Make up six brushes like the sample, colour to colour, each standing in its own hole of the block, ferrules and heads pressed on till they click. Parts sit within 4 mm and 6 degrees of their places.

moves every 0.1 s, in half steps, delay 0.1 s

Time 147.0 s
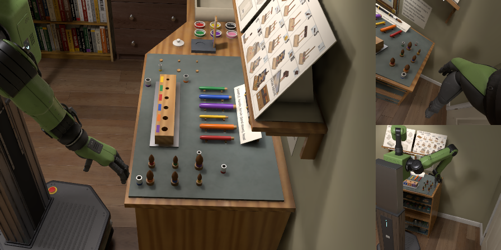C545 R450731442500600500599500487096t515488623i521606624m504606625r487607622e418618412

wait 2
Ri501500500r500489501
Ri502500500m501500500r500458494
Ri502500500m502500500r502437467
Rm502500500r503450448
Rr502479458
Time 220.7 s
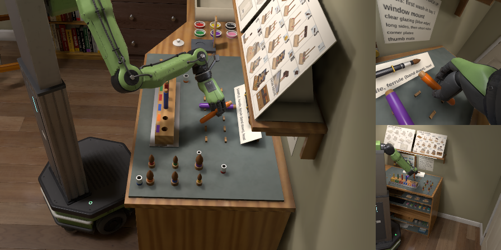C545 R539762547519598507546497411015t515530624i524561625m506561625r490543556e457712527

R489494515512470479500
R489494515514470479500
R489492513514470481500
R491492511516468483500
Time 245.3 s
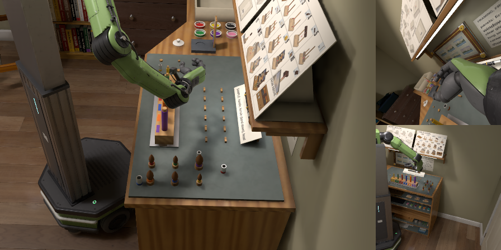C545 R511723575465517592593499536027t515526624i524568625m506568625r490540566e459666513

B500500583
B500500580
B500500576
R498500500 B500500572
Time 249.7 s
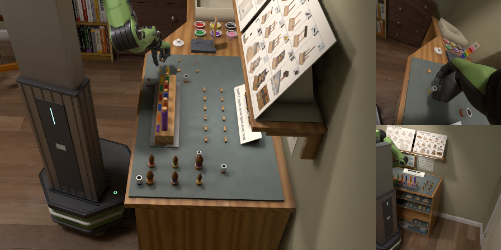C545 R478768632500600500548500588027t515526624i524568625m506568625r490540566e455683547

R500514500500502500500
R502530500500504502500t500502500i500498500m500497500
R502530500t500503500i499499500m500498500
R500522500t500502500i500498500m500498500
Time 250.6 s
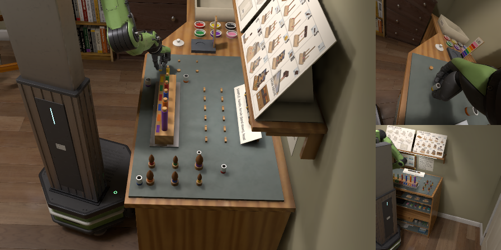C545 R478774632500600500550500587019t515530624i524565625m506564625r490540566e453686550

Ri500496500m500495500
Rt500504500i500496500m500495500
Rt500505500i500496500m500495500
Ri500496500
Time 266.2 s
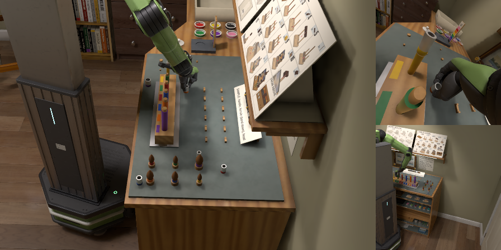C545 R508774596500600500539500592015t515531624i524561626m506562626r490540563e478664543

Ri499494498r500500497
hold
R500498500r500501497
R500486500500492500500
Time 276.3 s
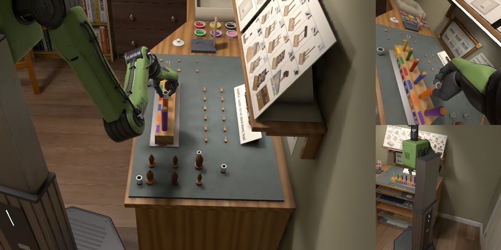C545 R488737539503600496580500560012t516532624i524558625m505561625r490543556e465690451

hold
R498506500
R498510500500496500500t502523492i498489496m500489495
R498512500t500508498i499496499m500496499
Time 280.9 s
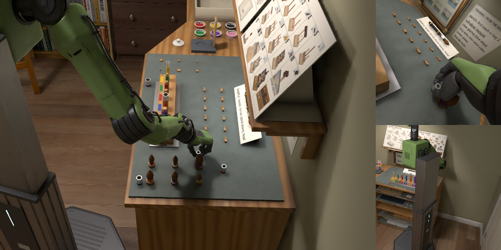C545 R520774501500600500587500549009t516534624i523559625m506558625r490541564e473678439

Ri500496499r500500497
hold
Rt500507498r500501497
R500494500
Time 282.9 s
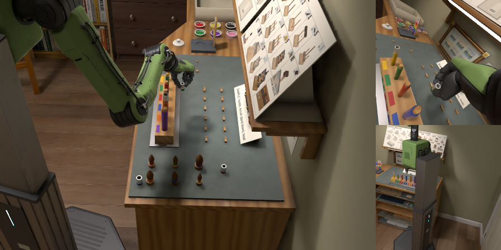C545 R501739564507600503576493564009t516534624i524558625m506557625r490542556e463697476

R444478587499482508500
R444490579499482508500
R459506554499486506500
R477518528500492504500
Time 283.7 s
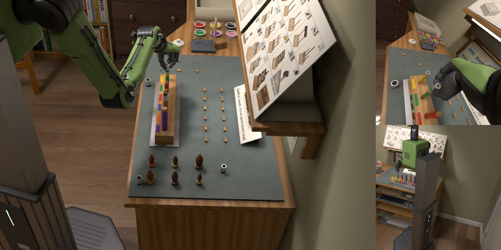C545 R488739584500600503567498575009t516534624i524558625m506557625r490542556e454700493

hold
hold
R500506500500498498500
R500510500500496498500
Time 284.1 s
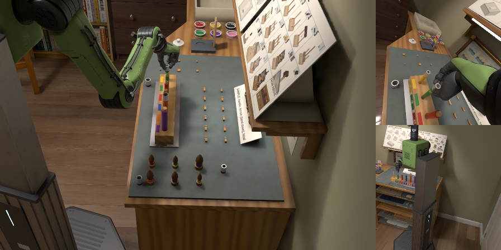C545 R488739584500600503567498575009t516534624i524558625m506557625r490543556e453700493

R500512500
R500510500
R500510500
R500508500
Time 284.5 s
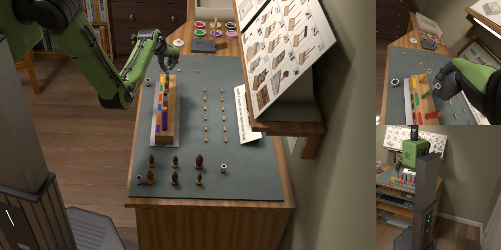C545 R488741584500600503565497576009t516534624i524558625m506557625r490543556e453700492

hold
hold
R498500500
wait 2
R500500500
Rt501512496i499494498m499494497
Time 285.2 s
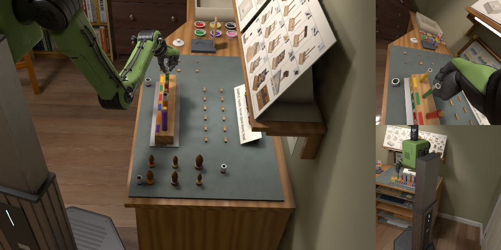C545 R488742584500600503565497576009t516534624i524558625m506557625r490543556e453700492

R500504500t501517494i498492497m499492496
R500510500500498500500t501517494
R498516500498498500500i498492497m500492497r500501500
R498520498i498491497
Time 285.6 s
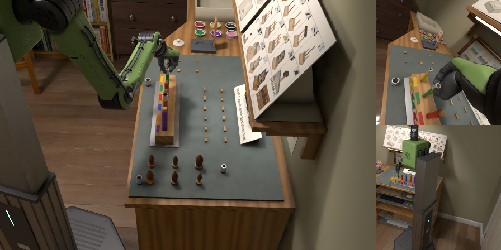C545 R488744584500600503564498576007t515535623i524558625m505556625r490543556e453701492

R500520498498500502500t502517494
R500522496t502520493i498489496m500491496
R500520498t502522491i498488495m500490495
R500512498t502524490i498487495m500489495
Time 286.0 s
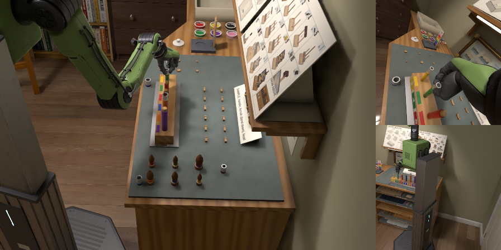C545 R488745584500600503564498576006t515535623i524557625m506556624r490543556e452700493

R500502498498500500500i497488495
R500494500500500500500
R500486500
R500484500502502500500t502520492i498488495m499490495
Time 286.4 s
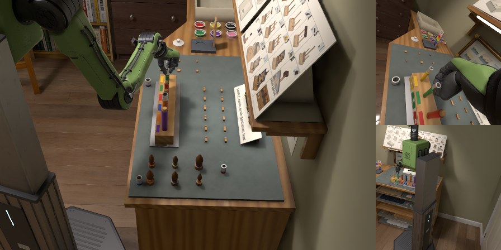C545 R488744584501600503564498576006t515536623i524558625m507556625r490543556e453701492

R498488500t502515495i498491497m499493497
R498494500500500500500
hold
hold
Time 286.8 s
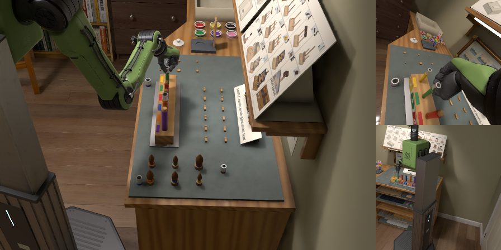C545 R488742584501600503565497576006t515536623i524558625m506556625r490543556e453700492

R500504502
R498510500t501512496i499492497m500495497
R500512500t500504499i500497499m500498499
R500510502500498500500t500499500i500501500m500501500
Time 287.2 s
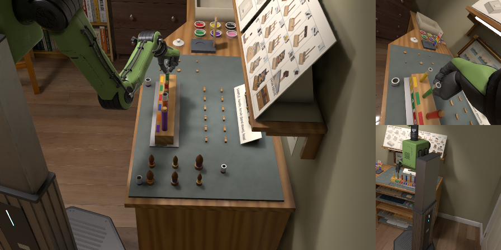C545 R488743584500600503565497576007t515535624i524558625m506556625r490543556e453700492

Rt500498500i499503500m500502500
R502502502500500500500t500497500i499504500m500503500
R502500502t500496500i500504500m500504500
R504496500t500492500i500507500m500511500r500498504
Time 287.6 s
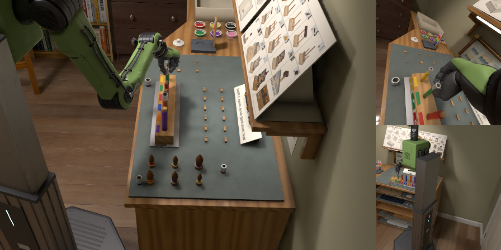C545 R489744584501600503564497576014t515531624i524563625m506559625r490543556e453700493

R509470495500500496500i500506500r500497506
R520448482499500492500t500497500i500503500m500505500r500497507
R535458451497500486500t500498500i500503500m501503500r500499505
R549484422496498480500i500502500r500500504
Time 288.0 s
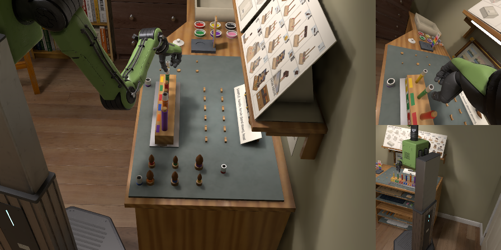C545 R493737580507600502564494576028t515525624i524568625m506568625r490540563e457699488

R553508407496494480500
R551522404496494482500
R549532404494494483500
R549534406493492485500
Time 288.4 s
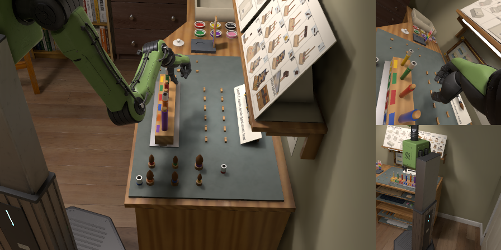C545 R503740562519598500561489579030t515525624i524570625m507570625r490540566e463696473

R549536406493490487500
R549536404493490489500
R549536404493490491500
R551536404493490493500
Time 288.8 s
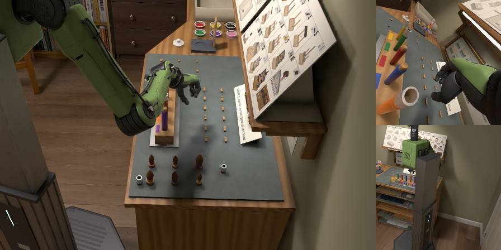C545 R514748539528596496553488584030t515525624i524570625m507570625r490540566e475683451

R551534406492488495500
R551532406490488497500
R551532406490488499500
R551532406490488499500
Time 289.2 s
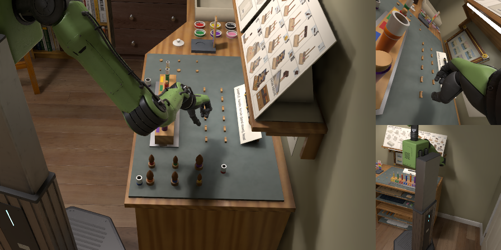C545 R525755519530595493545493589030t515525624i524570625m507570625r490540566e482671441

R551530404490490501500
R551528404492490501500
R551530404492492501500
R547532408492496499500
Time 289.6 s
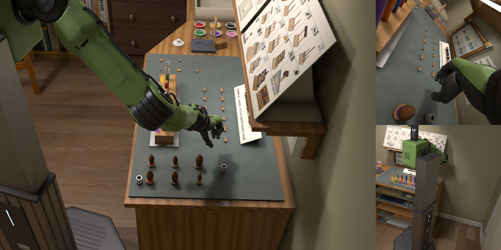C545 R535761498530595489538498592030t515525624i524570625m507570625r490540566e485663438

R539532425494502497500
R529528446498506498500
R517522469500506498500
R507514485498504498500
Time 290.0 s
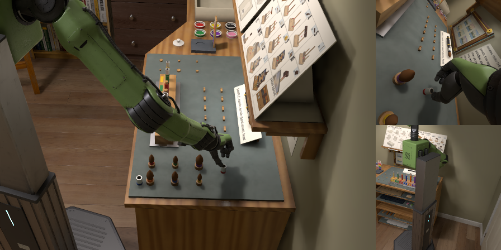C545 R542767486531594486540500591030t515524624i524570625m507570625r490540566e483666438

R502506496
R500502500500502500500
hold
hold
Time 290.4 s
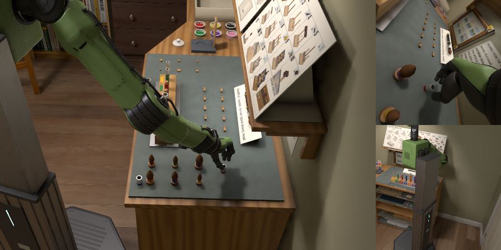C545 R542768485531594486542500591030t515524624i524570625m507570625r490540566e483667438

R500506502500508500500
R500514502500516500500
R500518502500518500500
R500520502500518500500t500502500i500497500m500498500
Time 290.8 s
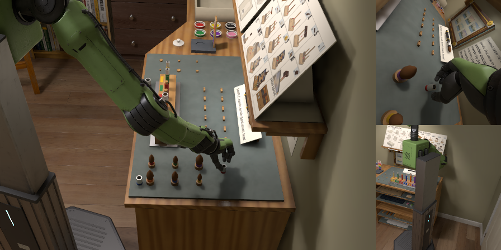C545 R542771485530594483549500587030t515524624i524570625m507570625r490540566e481670439

R500520502500514500500t500503500i500498500m500499500
R500518502500510500500t500501500i500498500m500498500
R500510500500506500500t500503500i500499500
Rt500500501
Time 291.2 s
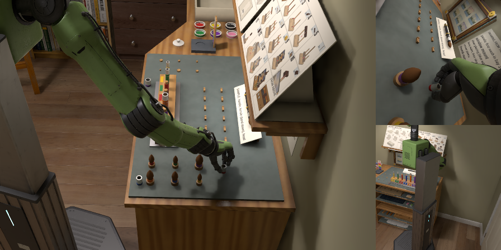C545 R542774485528594481556500583026t515527624i524567625m507568625r490540566e479674442

R500500500t500503500i500498500m500499500
Rt500501500i500497500m500498500
Rt500505500i500495500m500496500
Ri500495500m500496500
Ri500495500m500496500
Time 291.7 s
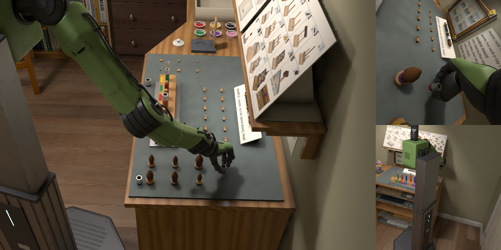C545 R542774485528594481556500583018t515530624i524563625m507565625r490540566e479674442

Rt500504500i500495500m500496500
Rt500504500i500495500m500496500
Rt500499500i499500500m500496501
Rt500504499i499498499m500499500
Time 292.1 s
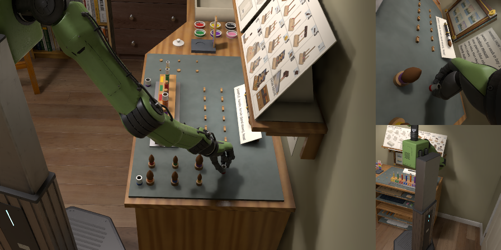C545 R542774485528594481556500583012t515532625i524559626m507561625r490540566e479674442

Rt501509497i499496498m499498498r500500499
Rt501514496i499494498m499497497r500500497
Rt501510497m500497498
Rr500500497
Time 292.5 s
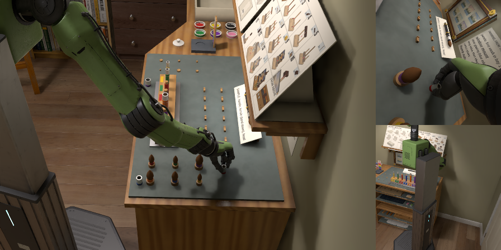C545 R542774485528594481556500583011t515534624i524559625m506560625r490540564e479674442

Rr500500497
hold
Rt501509497r500501497
R500494502500498500500t501510497m499496498r500501497
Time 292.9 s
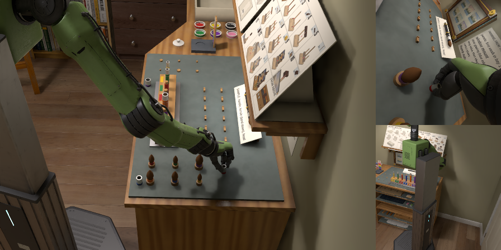C545 R542774485528594481556500583011t515534624i523559625m507560625r490540560e479674442

R497474506500492500500
R491452513500486502500i499494498r500501498
R474444540498484502500m500496499r500501498
R457448568498488500500t501511497i499493498
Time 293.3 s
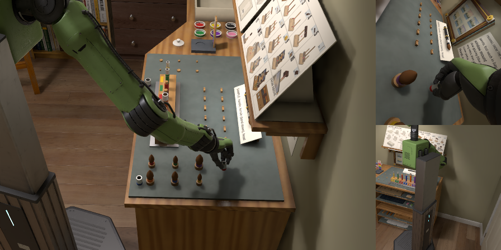C545 R542769487528594482552501586011t515534624i523559625m506560624r490542557e482669439

R446456583500492498500r500501499
R444460587502494498500m500495498
R444462587502496496500
R444462587502498496500t501512497
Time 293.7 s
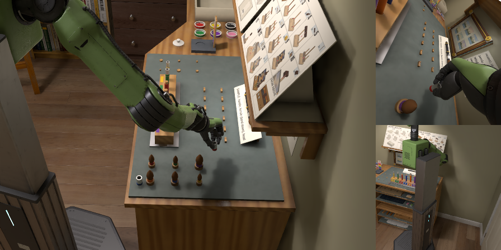C545 R531758505531594484545500589010t515534624i524559626m506560625r490543556e484666439

R442462585502498496500t501512496
R442462585504498496500
R442462587
R444460587502498498500
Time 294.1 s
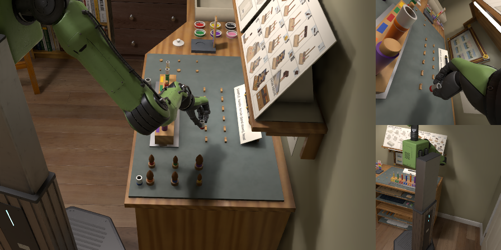C545 R519750524534593487544496590010t515534624i524559626m506560625r490543556e479675444

R444458585502498498500
R444458583502496500500
R442460583502496502500
R440460583502494504500
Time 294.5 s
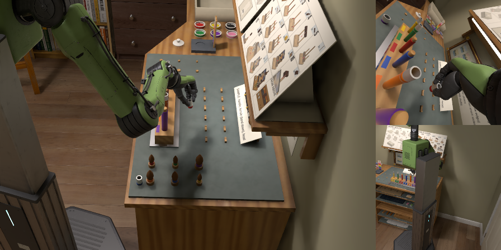C545 R508742542535593489543495590010t515534624i524559626m506560625r490543556e471688454

R438462583501494506500
R438466583501492508500
R438478581501490510500
R441492573501488510500
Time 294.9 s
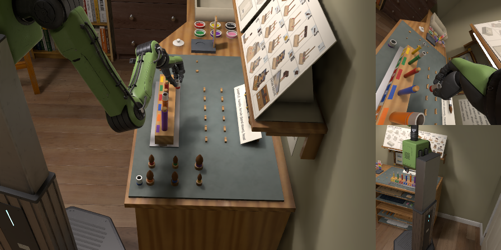C545 R495734560531595491538496592010t515534624i524559626m506560625r490543556e460698471

R459508550499490508500
R478520524500494504500
R491520507502496502500
R498514500
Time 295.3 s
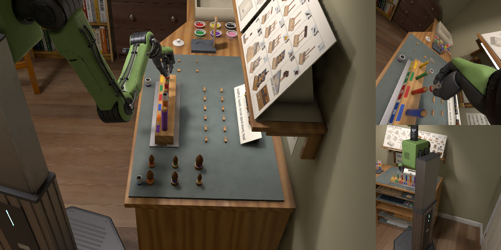C545 R488736569528596493533498594010t515534624i524559626m506560625r490543556e454701478

hold
hold
hold
R500502500502502502500
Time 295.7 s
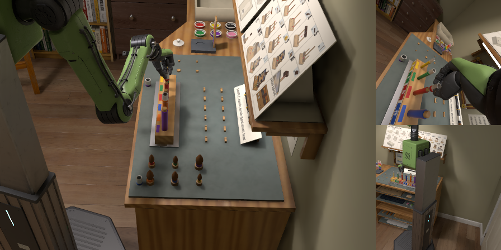C545 R488737569528596493533497594010t515534624i524559626m506560625r490543556e454701477

R502504498504506504500
R502504498504506504500
R500504500504504502500
R500508500
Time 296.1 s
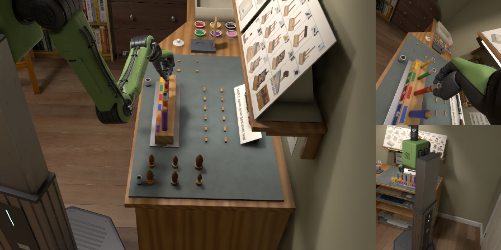C545 R488738569525597495536496593010t515534624i524559626m506560625r490543556e454701477

R500510500
R500510500500498500500
R500510500
hold
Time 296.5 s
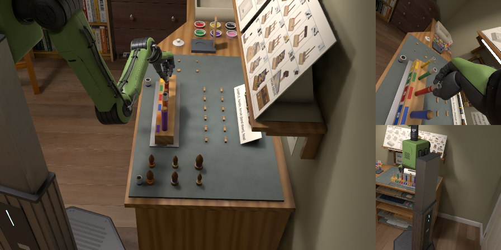C545 R488740569525597495536495593010t515534624i524559626m506560625r490543556e453701476

hold
hold
R498502500t503519494i498489496m500491496r500500501
R500506500t504527489i497485494m499487494
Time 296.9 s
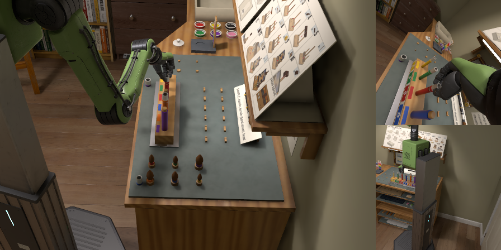C545 R488741569525597495535495593010t515534624i524559626m506560625r490543556e453701476

R500514500498498500500i497484494
R498518500t503527488i497484493m499486493r500500499
R498520498498500502500
R500522496
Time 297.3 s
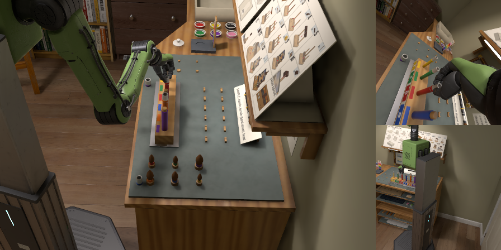C545 R487743569525597495535496594007t514536624i524556625m505560624r490543556e453701477

R502522496
hold
R504510496
R504500496498500500500i497488495
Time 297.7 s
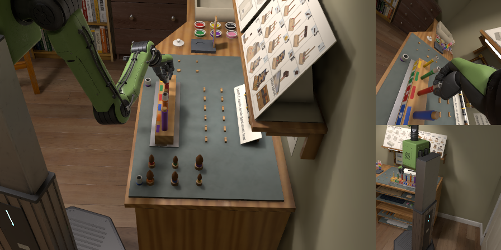C545 R487743569525597495535496594007t514536623i524556624m505560624r490543555e452701477

R504492498500500500500
R502486500
R500486500
R500490500500500500500
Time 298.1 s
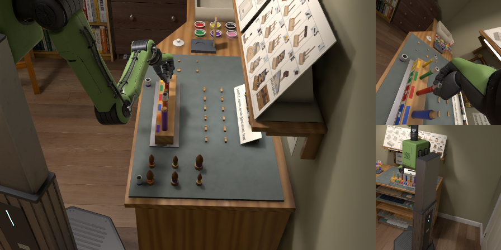C545 R488741569525597495535496594007t514536624i523556625m505560625r490543555e453701476

R502494500
hold
R502498500500500500500
hold
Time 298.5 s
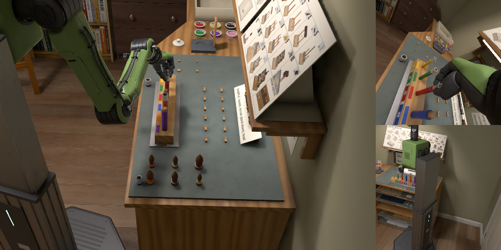C545 R488740569525597495535496593007t514536624i523556625m505560625r490543555e453701477

R500500498
R500506498
R500512500t503520492i499490496m501488494
R502514502500498500500t501507498i500497499m500496498
R502510502t500499500i500501500m500501500
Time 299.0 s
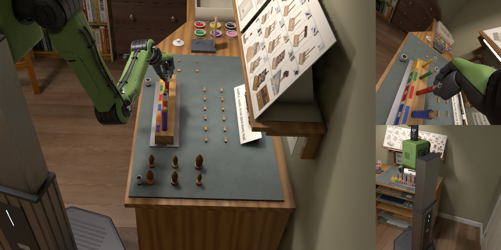C545 R488742569525597495535496594008t514535624i524556625m505560625r490543555e453701476

R502506502t500498500i499502500m499502500
R500498500t500497500i499503500m500503500
R500470496500506500500t500497500i500504500m500504500
R501440488502512502500t500495500i500507500m500505500r500499503
